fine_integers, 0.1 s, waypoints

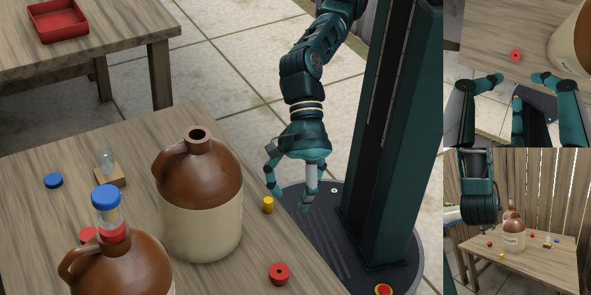R 235 280 186, 14 25 -96, 2 -97 -25, 56, tips 0 -36 152, 31 18 152, -31 18 152. Base. Camera 534 1025 1016, -15 -73 -67, -98 21 -1
23470,28030,18612,-28842,-52,-2055,5565,0,-3604,15232,3132,1809,15223,-3132,1808,15222,0,0,0

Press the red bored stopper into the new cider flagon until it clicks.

23396,28123,18602,-28775,53,-2051,5556,0,-3591,15230,3102,1849,15294,-3100,1847,15294,3502,80,521
